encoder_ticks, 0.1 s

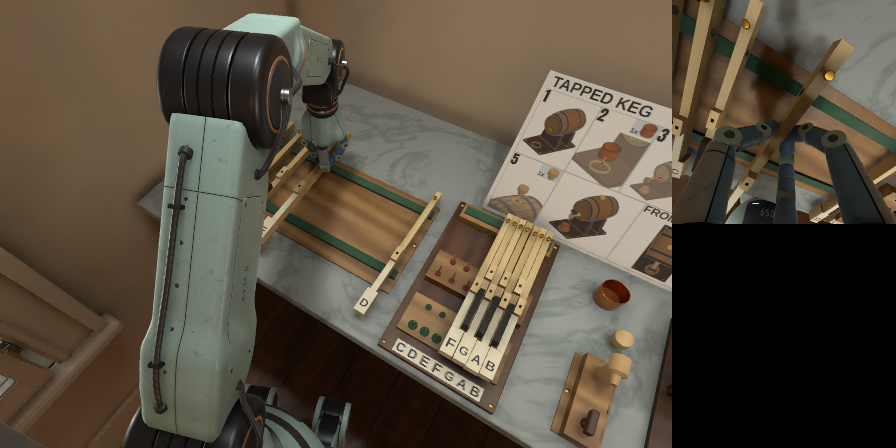R joints 3 31 85 1 54 110, 537 -25 66, -1 0 -100, -39 -92 0, 6, tips 0 -15 146, 5 8 143, -6 7 143. Torso joints 208. Base. Camera -52 -169 743, 54 12 -84, 17 -98 -2
2078,2406,3016,2058,2660,3296,6,0,-15,146,5,8,143,-6,7,143,208,0,0,2048

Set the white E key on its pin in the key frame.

2086,2388,3016,2060,2677,3288,13,0,10,131,-15,-9,125,15,-9,125,208,0,0,2048
